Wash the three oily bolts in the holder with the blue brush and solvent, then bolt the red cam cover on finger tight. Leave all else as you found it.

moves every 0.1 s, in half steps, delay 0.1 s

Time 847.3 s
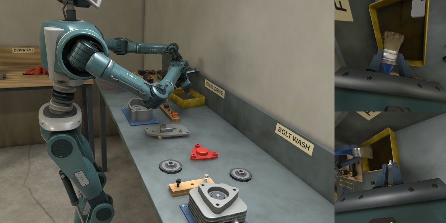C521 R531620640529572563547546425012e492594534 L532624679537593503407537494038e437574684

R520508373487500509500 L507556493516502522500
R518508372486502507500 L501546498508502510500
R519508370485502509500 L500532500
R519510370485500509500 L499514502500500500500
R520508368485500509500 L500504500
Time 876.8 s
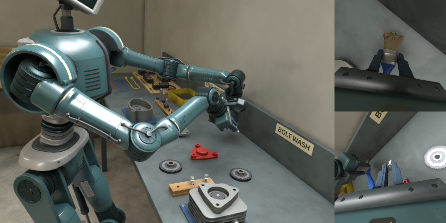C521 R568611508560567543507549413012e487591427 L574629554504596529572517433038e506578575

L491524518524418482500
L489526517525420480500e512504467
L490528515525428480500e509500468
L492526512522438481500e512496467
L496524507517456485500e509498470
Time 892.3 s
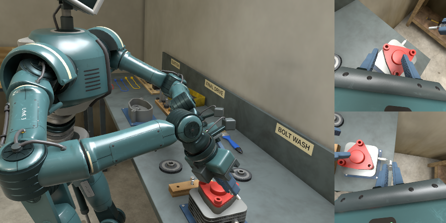C521 R544604398559579514557471424012e444570360 L543613431554571454435500424060e510583534

R510500537454426513500 L526472612
R508500536456424512500 L526470612500502500500
R509500534458422513500 L526470612
R509498534463422514500 L526470612e483474601
R509498534467420514500 L526470612e477470599
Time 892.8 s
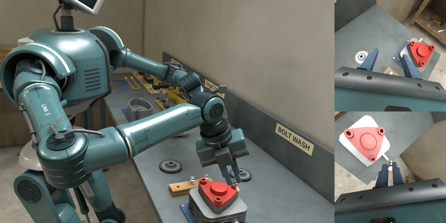C521 R546604409539591509592460500012e459568367 L551604463553571453434500425060e510579561

R509498534470418517500 L525470609e468482591
R510500537473416516500 L526470612
R510502537476416515500 L526472612
R511504538479416518500 L526470612
R512504541483414520500 L525472609
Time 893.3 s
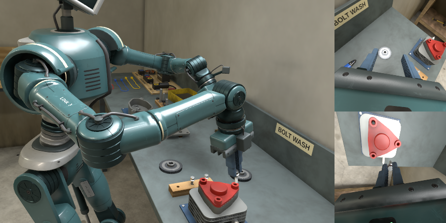C521 R549604417522597506573480565012e473564377 L557597489553571453434500425060e502573586

R512510541488420519500 L521476597
R510518537492428516500 L519480581
R507524526495446511500 L514484556
R503524514497466508500 L508490536
R502518504498484503500 L504494517
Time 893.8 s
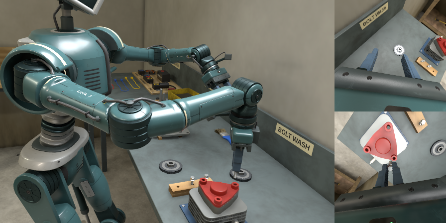C521 R552607427502600501511499599012e484561390 L563590515553571453434500425060e491568600

R502506501500494500500
R500500500500498500500
hold
R500500500
R506502506
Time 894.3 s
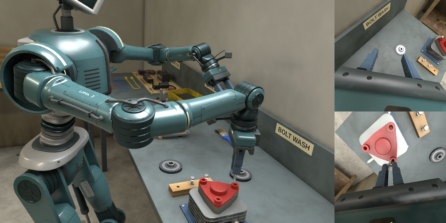C521 R552609428500600500503500600012e485562392 L564590517553571453434500425060e490568601

R512506510
R511506509
hold
R500500500
hold
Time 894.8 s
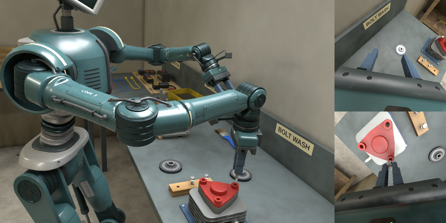C521 R554610429500600500503500600012e486562394 L564590517553571453434500425060e490568601

hold
R500504500498500499500
R499508502497500498500
R499512502498500496500
R500512500498500496500
R500512500498500496500
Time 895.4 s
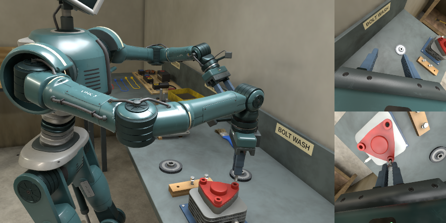C521 R553611430501600499503501600012e486563394 L564590517553571453434500425060e490568601

R499512502496500495500
R500512500
R500510500499500497500
R500512500
R500512500498500499500
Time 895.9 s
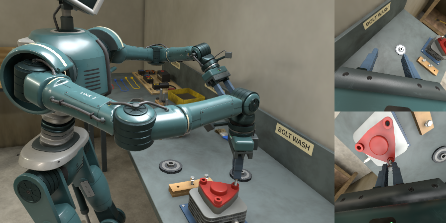C521 R553615430505600497503503600012e485564393 L564590517553571453434500425060e490568601

R500512500
R500512500
R500512500
R500512500
R500512500
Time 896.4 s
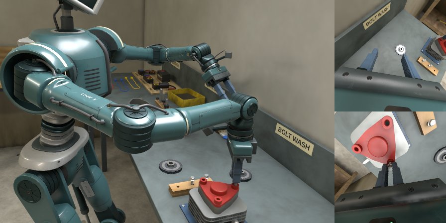C521 R553618430505600496503504600012e485565393 L564590517553571453434500425060e490568601

R500512500
R501512498
R501510498
R500500500
R501500498
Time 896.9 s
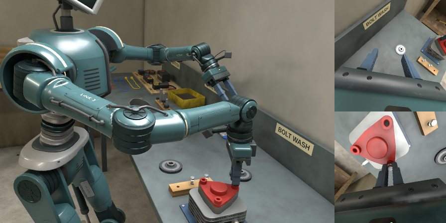C521 R553619430505600496503504600012e485566393 L563590517553571453434501425060e490568601

hold
hold
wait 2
R501502498500502500500
R501502498501532498500
R501504498502570497500
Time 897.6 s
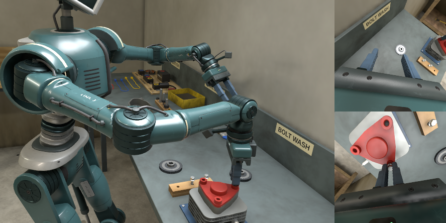C521 R553619430505600496506503600012e485566393 L563590517553571453434500425060e490568601

R501504498502592497500
R501504498504596498500
R500504496504598498500
R500504496504598498500
R500504496504598498500
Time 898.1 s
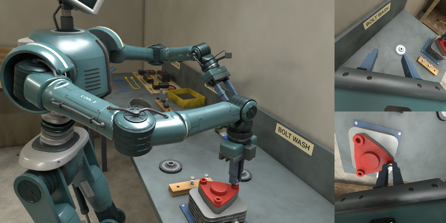C521 R553619430505600496577499564012e485567394 L563590517553571453434500425060e490568601

R500502496502598497500
R499504494503600495500
R499504494503598495500
R497504493504598498500
R496504495504598498500
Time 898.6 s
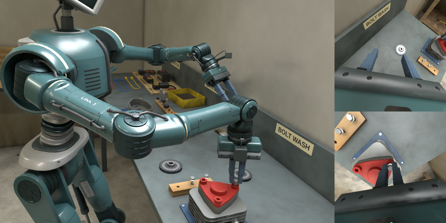C521 R554619430506600496598494482012e485569394 L564590517553571453434500425060e490568601

R496504495504598498500
R496506495504598498500
R496506495503598499500
R493504496503598499500
R493504496503598499500
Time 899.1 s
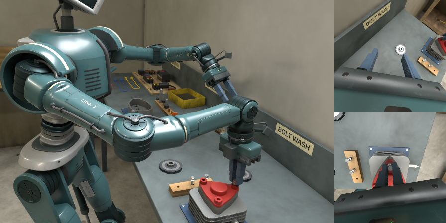C521 R554619430506600497549494413012e485571395 L564590517553571453434500425060e490568601

R493506496503598499500
R495504497503598499500
R494504498503600499500
R494506498503598499500
R494504498503598499500
